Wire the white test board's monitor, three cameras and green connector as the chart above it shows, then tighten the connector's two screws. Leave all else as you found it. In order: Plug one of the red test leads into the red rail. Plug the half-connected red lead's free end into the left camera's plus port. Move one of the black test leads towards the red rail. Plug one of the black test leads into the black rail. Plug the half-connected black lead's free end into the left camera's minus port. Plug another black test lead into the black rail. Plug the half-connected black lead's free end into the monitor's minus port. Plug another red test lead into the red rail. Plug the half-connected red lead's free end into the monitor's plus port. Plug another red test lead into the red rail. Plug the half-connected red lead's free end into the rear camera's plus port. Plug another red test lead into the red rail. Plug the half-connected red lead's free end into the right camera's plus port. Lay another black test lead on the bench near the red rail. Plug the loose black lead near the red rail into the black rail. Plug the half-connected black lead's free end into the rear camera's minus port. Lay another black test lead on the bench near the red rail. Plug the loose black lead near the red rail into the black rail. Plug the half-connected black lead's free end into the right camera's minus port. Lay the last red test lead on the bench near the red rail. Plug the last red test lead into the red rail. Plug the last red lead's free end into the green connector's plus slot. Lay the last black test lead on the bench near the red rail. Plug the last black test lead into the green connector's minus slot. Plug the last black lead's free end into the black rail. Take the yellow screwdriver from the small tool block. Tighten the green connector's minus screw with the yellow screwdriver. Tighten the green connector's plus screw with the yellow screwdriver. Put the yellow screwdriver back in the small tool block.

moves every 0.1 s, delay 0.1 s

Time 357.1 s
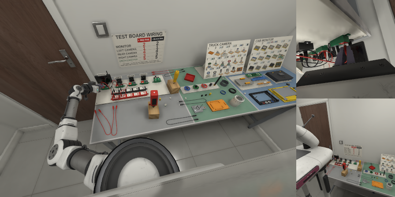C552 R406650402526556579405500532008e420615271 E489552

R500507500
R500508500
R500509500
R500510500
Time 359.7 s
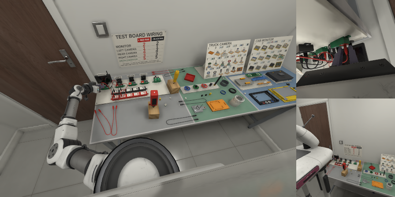C552 R406652402526557578405500532019e420614271 E489552

hold
R497492491
R494481483
R492466480
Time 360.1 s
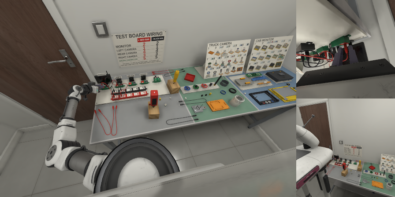C552 R405649400526557578405500532019e419614270 E489552

R494457481500501500496e488481482
R498455484497505501500e488473491
R503459487494510502500e490470502
R509474487490516505500e492469514
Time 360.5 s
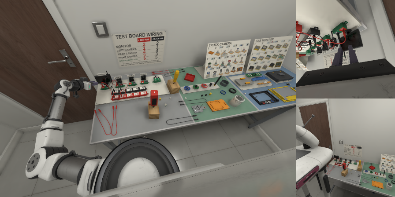C552 R403631392529559575407499536019e415606262 E489552

R512490485486521507500e496471520
R513497483486524509500e498472523
R513499482486524510500
R513499482487524511500
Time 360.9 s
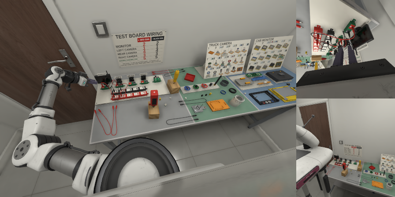C552 R409626385541576551423499564015e413593269 E489552

R512498482488524512500
R512499482490523514500
R512499482491523515500e501477510
R513499483492524515500
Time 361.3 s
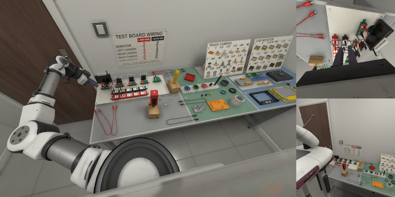C552 R414625377538590523450499587015e413584276 E489552

R513499483493524515500
R513500483495524516500
R512500483497523516500
R512501483498523516500e498484492
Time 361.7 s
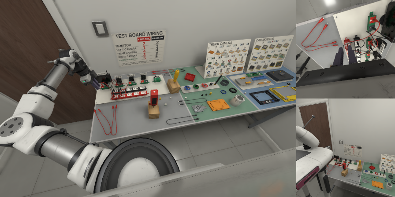C552 R420624370519598504485499599015e413575278 E489552

R512501483500524516500e497484489
R513502483501524516500e497486487
R513503483503523516500
R513504484504523516500
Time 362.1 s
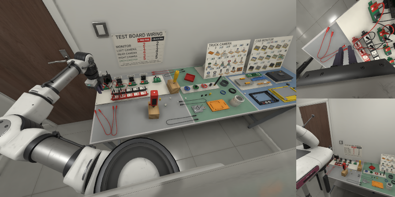C552 R425626362495600501521500598015e412570274 E489552

R513503484506523516500
R513504484507523514500
R513504484508524513500e496492471
R513503484510524513500e497494468
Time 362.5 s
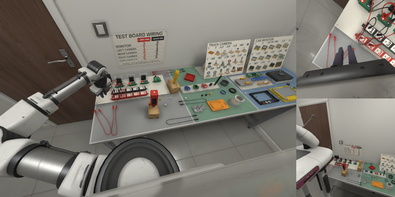C552 R431628355475595517554500584015e411567264 E489552

R513504484511523512500
R512507485512523511500
R511510487513524510500
R508515491514524509500
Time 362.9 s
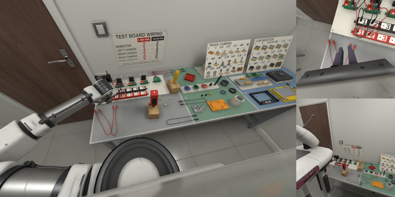C552 R437631348469583547583500556015e409569244 E489552

R505521495515523507500
R503529498514520505500
R502534500511517504500
R501532500507510503500
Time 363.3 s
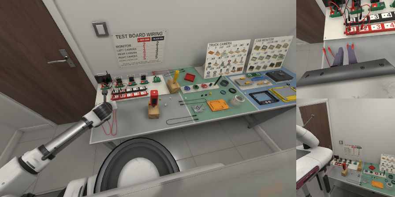C552 R438643347480569570596500528015e412582227 E489552

R501525500503504501500
R501514500
hold
hold
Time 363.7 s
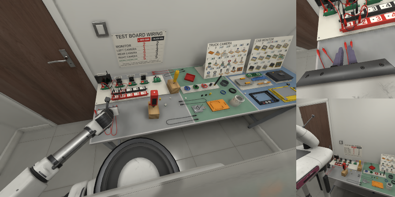C552 R438650347482567572597500525015e413588225 E489552

hold
R497505507
R495511514
R494515518
R495517518500499500500
